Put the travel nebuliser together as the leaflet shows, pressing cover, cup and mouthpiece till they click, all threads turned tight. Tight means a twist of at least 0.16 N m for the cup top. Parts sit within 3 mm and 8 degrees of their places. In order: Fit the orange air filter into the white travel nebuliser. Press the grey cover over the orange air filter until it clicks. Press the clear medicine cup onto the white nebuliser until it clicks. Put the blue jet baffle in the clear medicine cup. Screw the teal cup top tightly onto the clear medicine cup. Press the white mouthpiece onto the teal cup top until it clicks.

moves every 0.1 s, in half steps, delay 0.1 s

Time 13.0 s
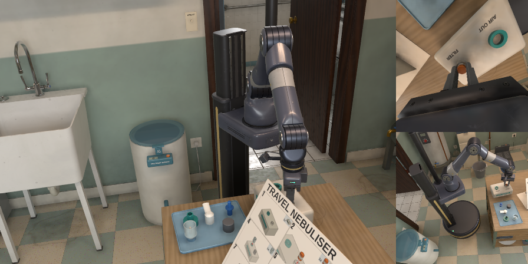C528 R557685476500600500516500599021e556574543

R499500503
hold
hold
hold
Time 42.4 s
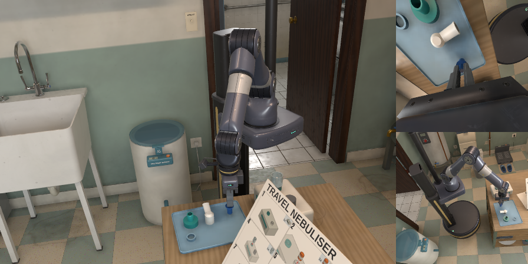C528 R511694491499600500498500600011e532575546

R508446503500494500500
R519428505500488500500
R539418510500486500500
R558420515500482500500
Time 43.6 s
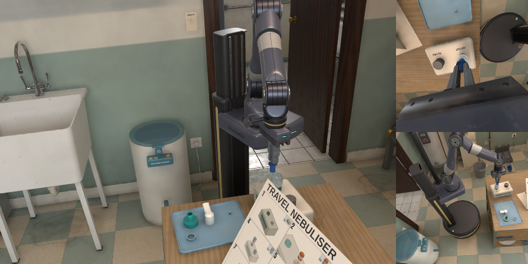C528 R549660499499600500466500594011e553554569

R508514503499498498500
hold
hold
hold
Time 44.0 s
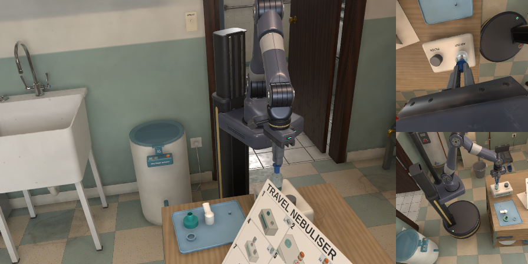C528 R552662500500600500464500593011e554554568

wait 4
R498500501
hold
R500500500
R500500500
hold
hold
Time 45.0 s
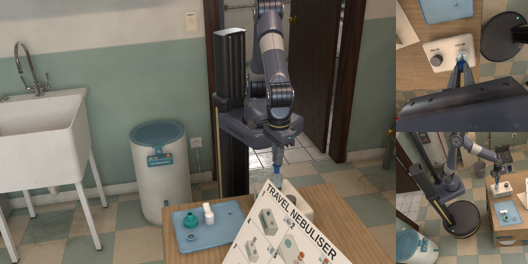C528 R551662500500600500464500593011e554554568

R501504502
R503508501
R503510501
R501510502
R498508501
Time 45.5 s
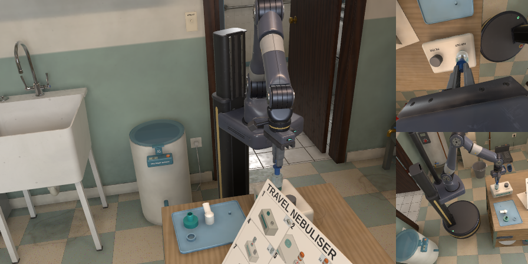C528 R552663499500600500464500593011e554555567

R498508501
R500510500
R501510502
R501510502
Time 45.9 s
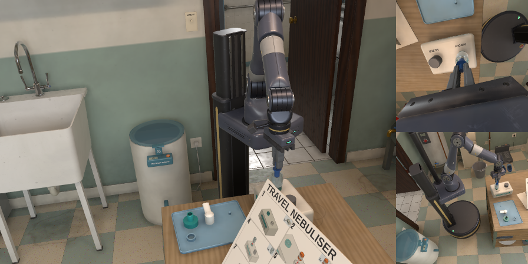C528 R552666499500600500464500593011e554555566

R499510503
R498510501
R500508500
R500508500
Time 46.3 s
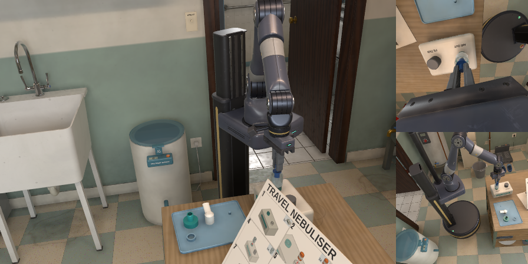C528 R552668500500600500464500593011e554556565

R501510502
R499510503
R500510500
R500508500
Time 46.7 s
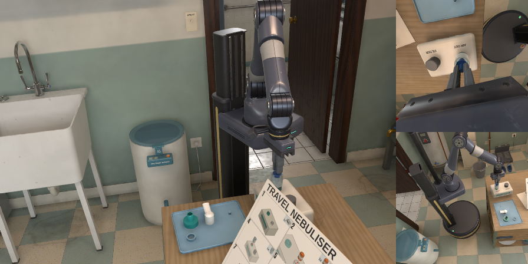C528 R552670500500600500464500593011e554557564

R500508500
R498508501
R498510501
R501508502
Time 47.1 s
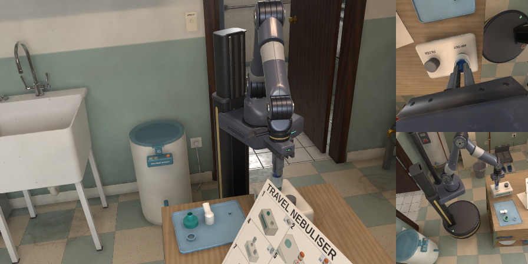C528 R552672500500600500464500593011e554558562

R501506502
R501506502
R500500500
hold
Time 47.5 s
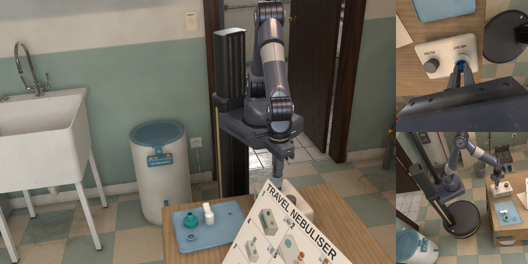C528 R552673500500600500464500593011e554558562

hold
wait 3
R500500500500500500529
hold
hold
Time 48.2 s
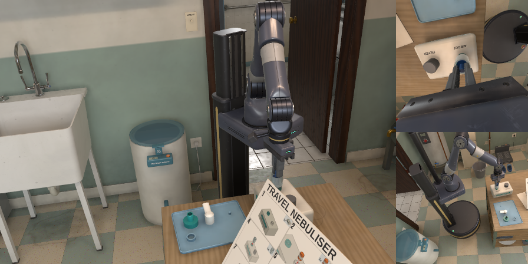C528 R552673499500600500464500593019e554558562

R499498503
hold
hold
hold
R500492500
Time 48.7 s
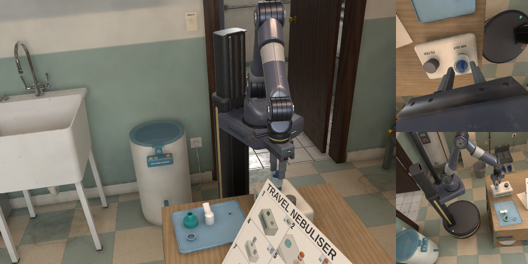C528 R552673500500600500464500593040e554558562

R500482500
R494470500
R484464498500502500500
R459474491500506500500
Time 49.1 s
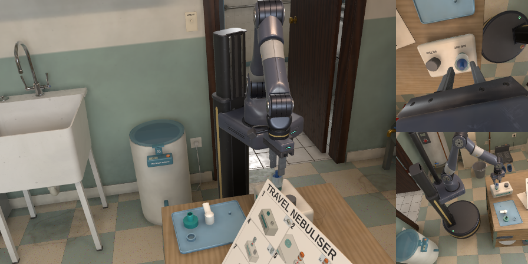C528 R551669499500600500464500593040e554557564

R430492483500508500500
R407510478500512500500
R399520475500514500500
R396526474500514500500
